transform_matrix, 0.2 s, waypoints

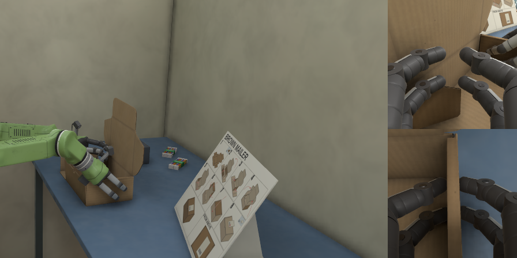R 582 -101 36, 72 1 -69, 1 -100 0, 8, tips 18 -12 142, 18 13 143, -18 12 143, -18 -9 142. L 585 85 100, 56 -83 -8, -83 -56 -2, 14, tips 18 15 147, 18 -15 147, -18 -15 147, -18 15 147. Base. Camera 89 -1362 603, 50 83 -25, 87 -49 9
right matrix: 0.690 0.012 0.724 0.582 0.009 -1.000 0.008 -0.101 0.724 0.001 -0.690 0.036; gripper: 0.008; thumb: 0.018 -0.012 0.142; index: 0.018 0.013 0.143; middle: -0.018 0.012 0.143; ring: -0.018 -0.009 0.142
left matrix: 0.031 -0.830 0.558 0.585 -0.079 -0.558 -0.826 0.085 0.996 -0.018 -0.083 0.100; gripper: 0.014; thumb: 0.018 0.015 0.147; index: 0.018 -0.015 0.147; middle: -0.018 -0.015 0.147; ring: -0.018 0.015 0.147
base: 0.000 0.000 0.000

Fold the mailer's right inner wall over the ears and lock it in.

right matrix: 0.670 0.010 0.742 0.581 0.005 -1.000 0.009 -0.101 0.742 -0.002 -0.670 0.034; gripper: 0.000; thumb: 0.018 -0.006 0.142; index: 0.018 0.003 0.140; middle: -0.018 0.000 0.139; ring: -0.018 0.000 0.139
left matrix: 0.037 -0.830 0.556 0.582 -0.073 -0.558 -0.827 0.084 0.997 -0.010 -0.081 0.096; gripper: 0.013; thumb: 0.018 0.014 0.146; middle: -0.018 -0.017 0.147; ring: -0.018 0.014 0.147
